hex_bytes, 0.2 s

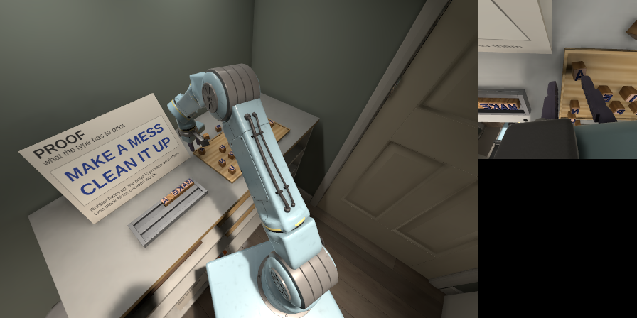R -194 572 563, 0 100 -1, 46 0 89, 34. Head -18 49. Camera 645, 0 75 66, 100 0 0

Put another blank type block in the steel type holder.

905A958358107F9B9E875800800
